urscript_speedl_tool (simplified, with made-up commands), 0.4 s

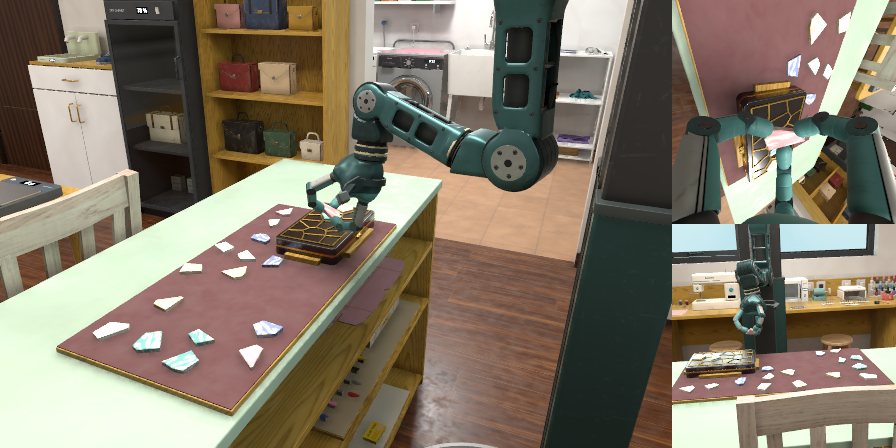R -18 385 943, -53 78 34, -48 -60 64, 27, tips 0 -23 136, 18 11 136, -19 11 136. Base. Camera 506, 0 40 92, 100 0 0

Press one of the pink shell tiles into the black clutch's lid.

speedl(in_tool([-0.079, 0.118, -0.033, -0.04, -0.21, -1.88]), a=5)
rq_move(234)
set_thumb([0.000, 0.000, 0.000])
set_index([0.000, -0.004, -0.001])
set_middle([-0.001, -0.003, -0.001])
set_base([0.000, 0.000, 0.000])
